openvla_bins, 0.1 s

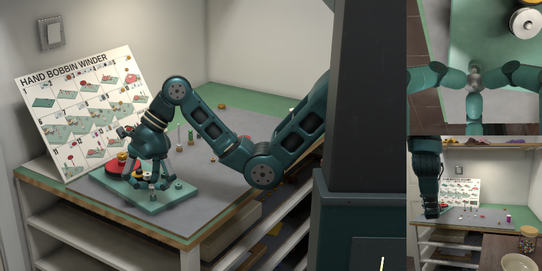R -119 123 1224, 2 92 40, 92 -17 34, 18, tips 0 -17 136, 15 9 136, -15 9 136. Base. Camera 664, -2 -91 -40

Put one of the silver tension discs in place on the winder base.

128 128 128 128 128 128 7 128 128 128 128 128 128 128 128 128 128 128 128
